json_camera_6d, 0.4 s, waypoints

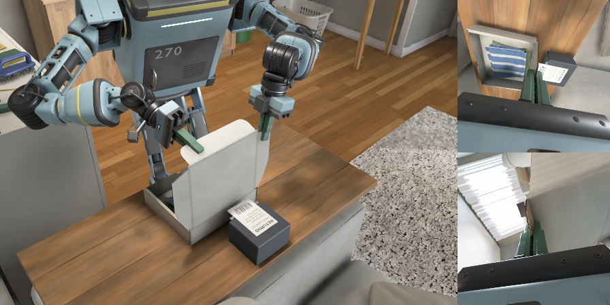R -74 -6 967, 73 63 -27, -23 60 77, 2. L 91 -46 1081, -16 86 49, 65 46 -60, 2. Base. Camera 866, 3 -79 -62
{"right": {"position": [-0.074, -0.006, 0.967], "rotation": [-0.641, 0.502, -0.580, -0.228, 0.598, 0.769], "gripper": 0.002}, "left": {"position": [0.091, -0.046, 1.081], "rotation": [0.739, -0.223, 0.636, 0.654, 0.462, -0.599], "gripper": 0.002}, "base": [0.000, 0.000, 0.000]}

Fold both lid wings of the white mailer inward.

{"right": {"position": [-0.068, -0.008, 0.959], "rotation": [-0.663, 0.532, -0.527, -0.428, 0.308, 0.850], "gripper": 0.003}, "left": {"position": [0.091, -0.046, 1.080], "rotation": [0.737, -0.219, 0.639, 0.654, 0.469, -0.593], "gripper": 0.003}, "base": [0.000, 0.000, 0.000]}
